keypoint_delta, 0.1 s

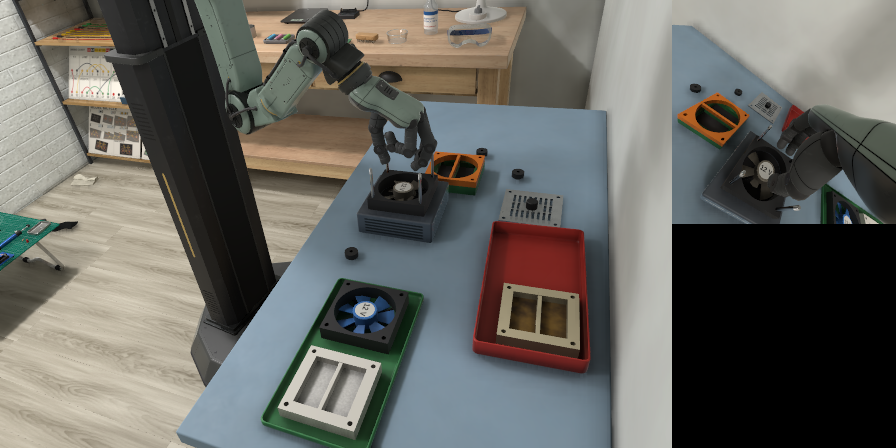R 67 484 842, 0 100 0, 93 0 -38, 43, tips 20 25 149, 31 87 150, 8 87 150, -13 48 80. Camera 623, -7 60 80, 99 12 0

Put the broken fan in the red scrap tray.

R500535500496500501504500498t500500500i500500500m500500500r500500500
